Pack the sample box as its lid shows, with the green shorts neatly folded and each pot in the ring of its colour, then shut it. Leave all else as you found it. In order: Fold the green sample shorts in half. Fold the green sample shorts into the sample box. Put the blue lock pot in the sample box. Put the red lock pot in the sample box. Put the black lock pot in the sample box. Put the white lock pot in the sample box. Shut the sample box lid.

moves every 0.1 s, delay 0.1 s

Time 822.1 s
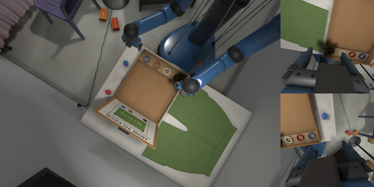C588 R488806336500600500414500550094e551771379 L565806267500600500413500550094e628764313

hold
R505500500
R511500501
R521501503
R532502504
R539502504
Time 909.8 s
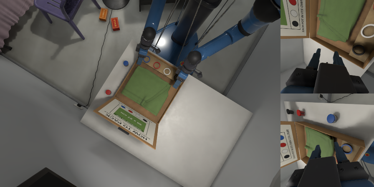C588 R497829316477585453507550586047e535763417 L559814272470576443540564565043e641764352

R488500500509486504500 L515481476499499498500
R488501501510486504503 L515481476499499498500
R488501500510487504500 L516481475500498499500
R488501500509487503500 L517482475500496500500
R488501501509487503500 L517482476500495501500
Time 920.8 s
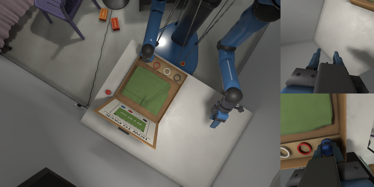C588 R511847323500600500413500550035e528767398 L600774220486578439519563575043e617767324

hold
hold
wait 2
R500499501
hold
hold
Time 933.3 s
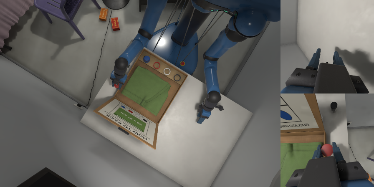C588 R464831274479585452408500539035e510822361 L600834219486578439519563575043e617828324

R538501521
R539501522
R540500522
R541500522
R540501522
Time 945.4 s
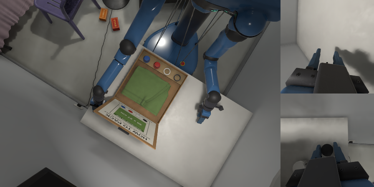C588 R427852229481580442405500532038e482787327 L600834219486578439519563575043e617828324

R500499500500500500497
hold
R500500500500500500497
hold
R500500500500500500497
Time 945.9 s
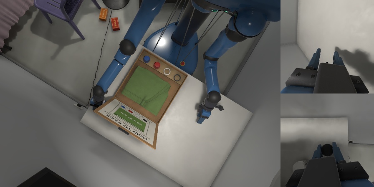C588 R427852229481580442405500532035e482786327 L600834219486578439519563575043e617828324

R500500500500500500497
hold
R501500501500500500497
hold
R500500500
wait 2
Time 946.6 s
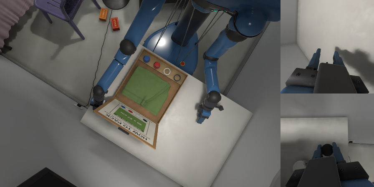C588 R427852229481580442405500532035e482787327 L600834219486578439519563575043e617828324

R500498500
R500495501
R500489502
R500485504
R501484507
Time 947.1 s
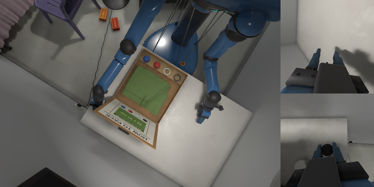C588 R427849230481580443405500532035e483790329 L600834219486578439519563575043e617828324

R502483510
R505483516
R507482524
R511483533
R515484538
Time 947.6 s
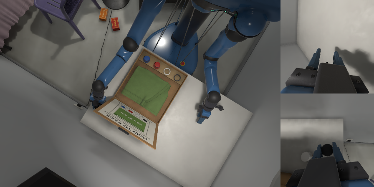C588 R429839239481579443405500532035e488803339 L600834219486578439519563575043e617828324

R519486539500499500500
R522487537500497500500
R525489536500496500500
R527490536500496499500
R528492535500496499500
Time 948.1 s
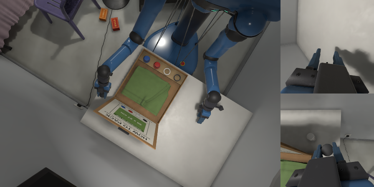C588 R441832260483579442404500528035e497816354 L600834219486578439519563575043e617828324

R528494533500495500500
R529496529500493500500
R530498524501492500500
R535499517501490500500
R541499511500488499500
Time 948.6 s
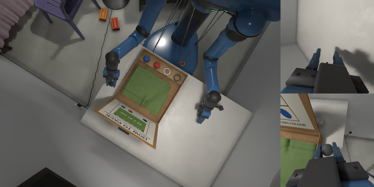C588 R456829277489580440401500517035e507823366 L600834219486578439519563575043e617828324

R545500506500487499500
R549500503500487500500
R551499502500487500500
R551500501500487500500
R549500502500487499500
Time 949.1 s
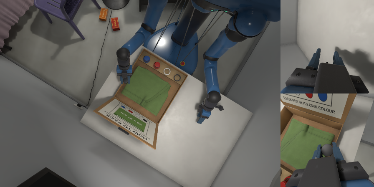C588 R482829280504580440400500493035e516826373 L600834219486578439519563575043e617828324

R547500503500487499500
R546499504500487500500
R546500504500487500500
R546500503500486499500
R546500503500486499500
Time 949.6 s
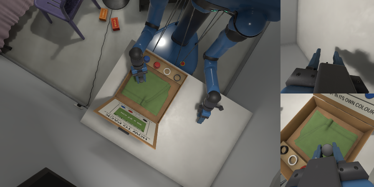C588 R508829282519580442405500469035e521828377 L600834219486578439519563575043e617828324

R546499503500486500500
R546499504500486500500
R546500504500486499500
R547500505500486499500
R548501506500485500500
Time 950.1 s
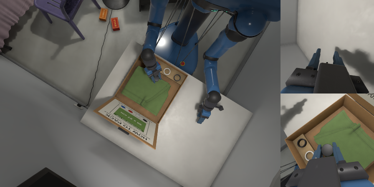C588 R534829284533580449416500445035e524828379 L600834219486578439519563575043e617828324

R549501507500485500500
R548502507500485499500
R544503506500485499500
R535505505500487500500
R526506504500489500500
